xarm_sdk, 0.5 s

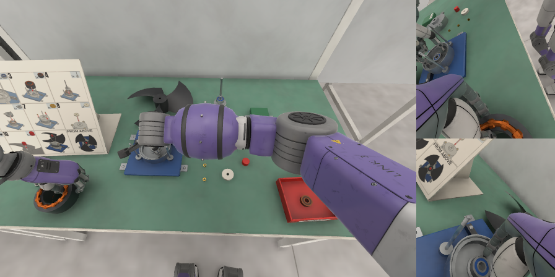R 417 207 40, 0 0 -100, 84 55 0, 22, tips 15 21 124, 15 73 126, 7 43 74, -10 40 66. L 254 413 35, -9 26 -96, -40 88 27, 15, tips 15 -31 124, 20 -62 125, 3 -62 125, -13 -53 119. Base. Head 4 55. Camera 114 5 537, 57 4 -82, 8 -100 0
right.set_servo_cartesian([416.8, 206.9, 39.8, -179.8, -0.2, 123.2])
right.set_gripper_position(199)
right.move_thumb(14.8, 20.7, 124.4)
right.move_index(15.1, 73.0, 125.7)
right.move_middle(6.7, 43.3, 73.8)
right.move_ring(-9.8, 40.0, 65.8)
left.set_servo_cartesian([254.0, 413.0, 34.9, 164.2, 1.6, -156.0])
left.set_gripper_position(136)
left.move_thumb(14.6, -31.5, 123.8)
left.move_index(19.8, -62.1, 125.1)
left.move_middle(3.4, -61.6, 125.5)
left.move_ring(-13.0, -52.8, 119.3)
base.move(0.0, 0.0, 0.0)
head.move(4.3, 55.1)

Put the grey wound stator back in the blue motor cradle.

right.set_servo_cartesian([416.9, 206.6, 84.4, -179.8, -0.2, 123.2])
right.move_thumb(14.9, 20.5, 124.4)
right.move_index(15.1, 72.2, 125.7)
right.move_middle(6.6, 44.0, 73.3)
right.move_ring(-9.8, 39.9, 65.9)
left.set_servo_cartesian([254.0, 413.3, 36.0, 163.6, 1.5, -156.1])
left.set_gripper_position(5)
left.move_thumb(16.2, -69.5, 104.9)
left.move_index(19.8, -38.3, 115.2)
left.move_middle(4.3, -52.6, 121.8)
left.move_ring(-11.6, -49.9, 117.7)
base.move(0.0, -0.1, 0.0)
